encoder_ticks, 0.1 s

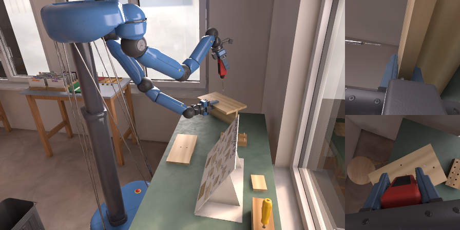R joints -19 49 78 -14 -106 -156, 709 -50 1173, 39 -11 -92, -20 -98 3, 46. L joints -40 24 39 -114 -50 36, 648 -53 933, 100 8 -1, -1 -1 -100, 19. Torso joints 765. Base. Camera -265 -1304 1648, 38 81 -46, 89 -45 -6
1829,2603,2934,1891,839,274,46,1596,2322,2494,751,1478,2454,19,765,0,0,2048

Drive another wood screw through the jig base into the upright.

1789,2649,2841,1909,864,235,36,1597,2319,2498,748,1480,2466,0,765,0,0,2048
